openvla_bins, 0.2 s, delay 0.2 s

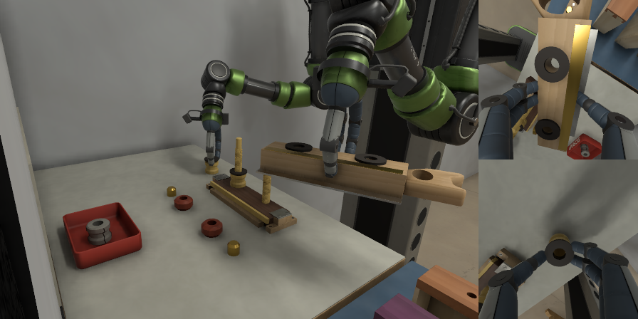R -79 -6 923, -2 94 34, 5 -34 94, 34, tips 0 -25 145, 12 27 146, -12 25 146. L 147 -3 473, 5 89 45, -49 41 -77, 51, tips 0 33 145, 12 -35 146, -12 -35 146. Base. Camera 1203, 2 -94 -34

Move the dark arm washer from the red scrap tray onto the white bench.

128 130 129 128 128 128 38 128 126 129 128 131 129 128 130 129 128 128 128 128 128 128 73 128 128 128 128 128 128 128 128 128 128 128 128
